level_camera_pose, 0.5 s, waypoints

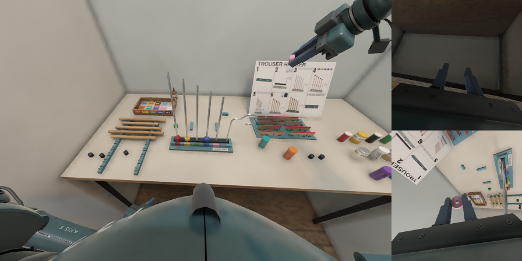R 310 135 444, -31 78 55, -39 42 -82, 23. L -155 579 156, 25 67 70, -94 0 34, 35. Base. Head 3 46. Camera 1288, 0 72 70, 100 0 0
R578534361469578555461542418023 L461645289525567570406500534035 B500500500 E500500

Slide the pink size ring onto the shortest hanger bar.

R561537355478576561515565425000 E501500
